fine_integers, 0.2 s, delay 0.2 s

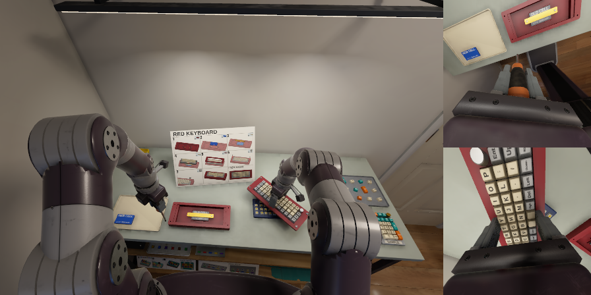R 514 -222 948, -1 0 -100, -72 69 1, 74. L 365 254 1113, 0 0 -100, -49 -87 0, 30. Base. Head 4 45. Camera 25 5 1769, 70 4 -71, 6 -100 0
51405,-22247,94778,12299,-28826,-105,7446,36503,25433,111345,30355,-8000,4,3020,0,0,0,615,7934

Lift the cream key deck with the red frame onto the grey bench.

52301,-27174,94862,10746,-29476,7,6447,36488,25442,111371,30350,-7999,7,0,-10,-3,-1,615,7934
